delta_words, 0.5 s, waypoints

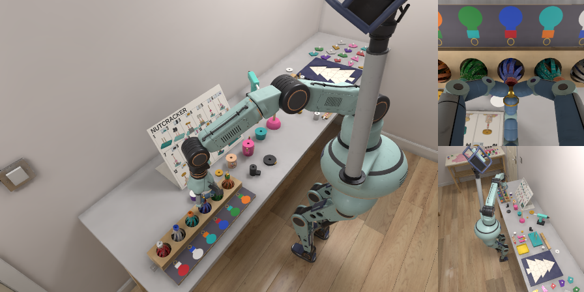R -113 870 609, 0 100 -1, -94 0 -34, 8, tips 0 -12 131, 10 6 132, -10 6 132. Base. Camera 970, -4 70 71, 100 6 0

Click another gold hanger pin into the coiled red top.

R down 5 tipaway 0 close 8t500501500i499500500m501500500 B500500500
